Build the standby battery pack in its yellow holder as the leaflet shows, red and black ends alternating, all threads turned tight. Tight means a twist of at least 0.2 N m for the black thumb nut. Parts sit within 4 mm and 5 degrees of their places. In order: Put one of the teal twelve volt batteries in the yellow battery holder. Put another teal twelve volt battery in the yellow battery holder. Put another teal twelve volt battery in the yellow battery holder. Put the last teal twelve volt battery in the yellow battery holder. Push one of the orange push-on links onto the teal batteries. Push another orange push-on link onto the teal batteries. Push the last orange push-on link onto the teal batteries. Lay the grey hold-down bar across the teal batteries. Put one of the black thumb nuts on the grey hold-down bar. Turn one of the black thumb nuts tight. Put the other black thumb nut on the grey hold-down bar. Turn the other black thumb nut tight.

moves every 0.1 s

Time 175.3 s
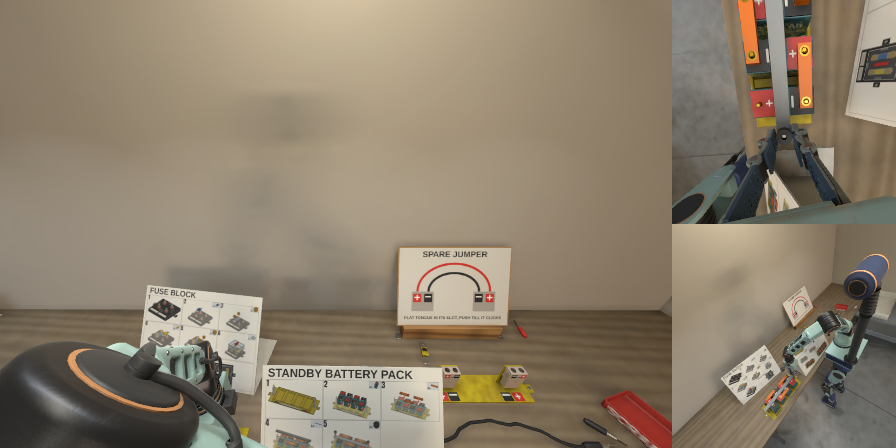C527 R433673310500600501482499598024e465539257

R501500499499506500500
hold
hold
R501500499500502499516
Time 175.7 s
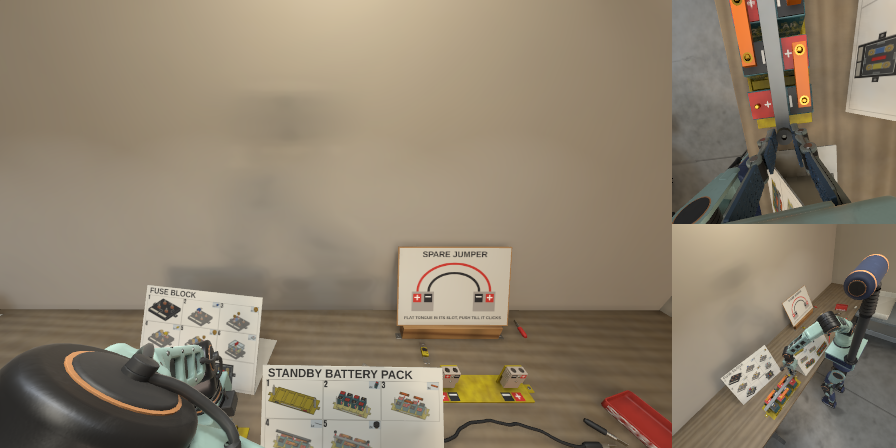C527 R433673310500600500486500599024e465539257

hold
R501500499500501500500
hold
hold
hold
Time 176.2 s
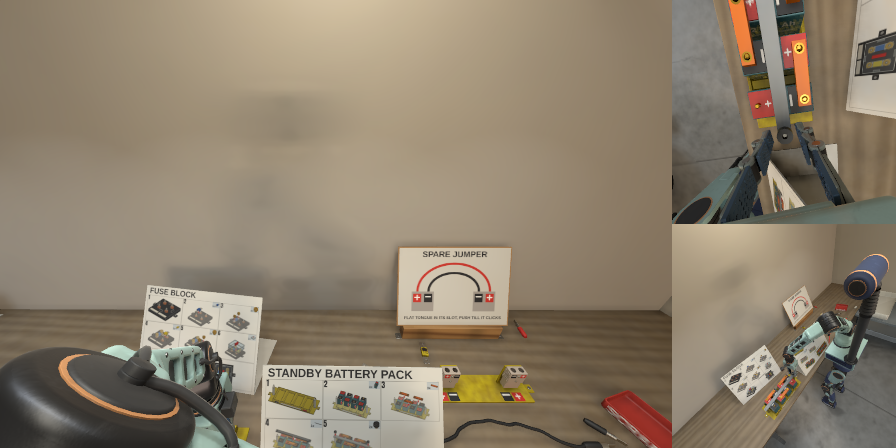C527 R433673310500600500488500599040e465539257

R500494500
R500484500500499500500
R500477500500498500508e509490492
R500476500
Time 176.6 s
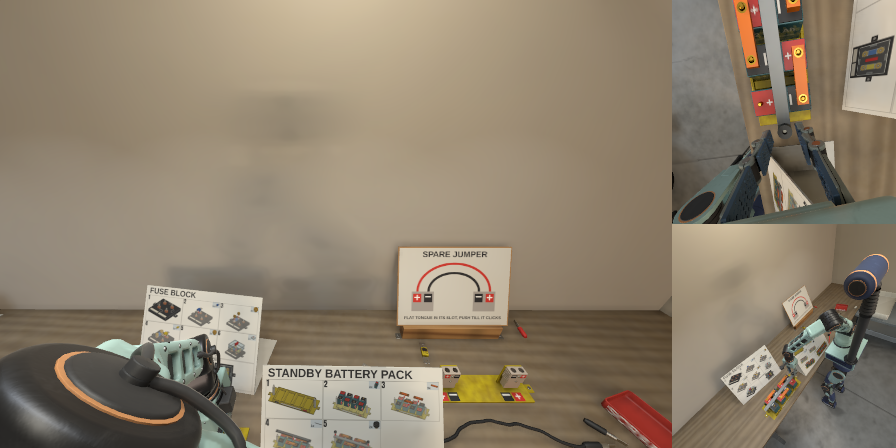C527 R433667310500600500487500599040e467537255

R500480500500498500500
R500486500
R500492500500499499500
R500496500
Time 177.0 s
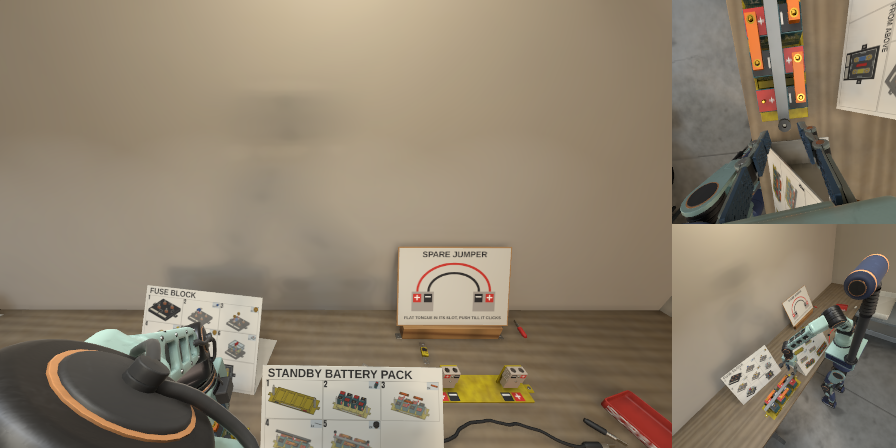C527 R433660310500600500484500599048e471534253

R500498500500499500500
hold
hold
hold
hold
